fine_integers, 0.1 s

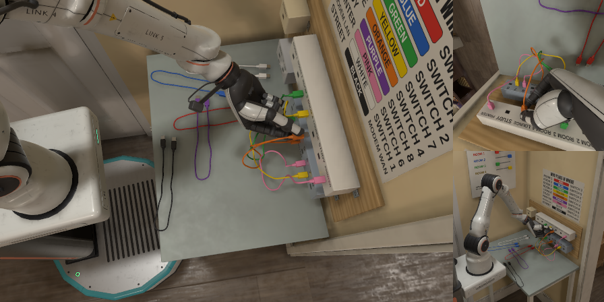R 666 -33 233, 76 -65 -3, -1 3 -100, 0, tips 21 54 177, 22 83 179, 9 64 89, -14 61 79, -31 59 72. Camera 451 -270 920, 7 32 -95, 97 -24 -1
66582,-3336,23323,-7845,17380,-16791,0,2104,5408,17699,2220,8258,17947,941,6401,8888,-1403,6058,7950,-3113,5926,7241

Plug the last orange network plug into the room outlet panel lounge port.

66898,-3458,23260,-7651,17306,-16750,0,2217,6761,17278,2501,6485,17366,935,6337,8866,-1462,6035,7931,-3061,5921,7248
